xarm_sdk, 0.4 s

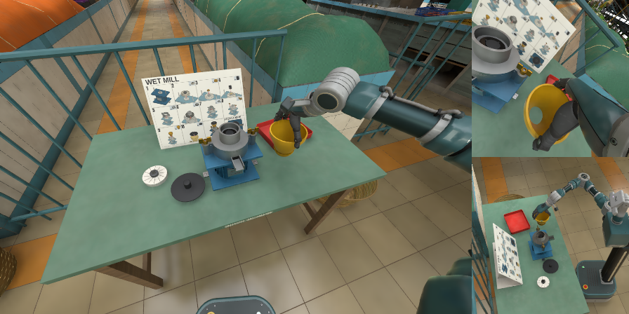R 574 -205 192, 0 0 -100, 97 24 0, 96, tips 15 -19 119, 22 114 120, 4 114 121, -12 111 119, -28 104 102. Base. Head -3 47. Camera 132 -9 566, 67 -4 -74, -6 -100 0
arm.set_servo_cartesian([574.0, -205.2, 192.0, -179.9, -0.2, 104.0])
arm.set_gripper_position(850)
arm.move_thumb(15.3, -19.4, 118.9)
arm.move_index(21.8, 113.8, 119.9)
arm.move_middle(4.2, 114.2, 120.8)
arm.move_ring(-12.3, 111.1, 119.3)
arm.move_little(-28.0, 104.5, 102.2)
base.move(0.0, 0.0, 0.0)
head.move(-3.5, 47.4)

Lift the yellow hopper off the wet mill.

arm.set_servo_cartesian([573.6, -217.5, 109.7, -179.9, -0.2, 103.9])
arm.move_thumb(12.3, -8.4, 121.9)
arm.move_index(20.6, 99.2, 124.7)
arm.move_middle(4.8, 105.9, 122.6)
arm.move_ring(-11.3, 105.1, 121.3)
arm.move_little(-28.0, 105.1, 102.0)
base.move(-0.1, 0.2, 0.0)
